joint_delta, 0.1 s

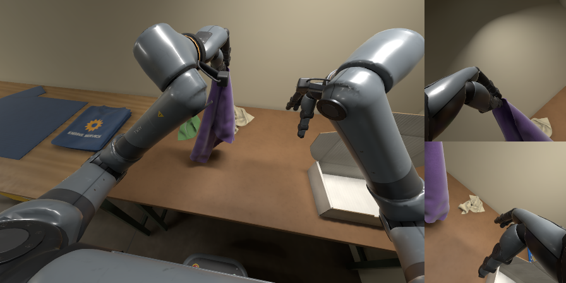R joints 37 43 -15 136 42 -115 51, 504 -180 334, 0 0 -100, 100 0 0, 96, tips 17 -13 122, 29 106 123, 6 107 125, -18 107 121. L joints 44 31 -27 134 10 -84 44, 560 46 452, 62 -20 -76, -73 21 -65, 0, tips 17 -37 125, 24 -52 125, 6 -51 126, -13 -47 121. Torso joints 713. Base. Head 9 49. Camera 127 11 625, 65 10 -75, 15 -99 0

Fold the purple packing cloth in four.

R500500501500500500500500 L530488514489497558488501t503467485i499518492m500511494r500500500 B500500500
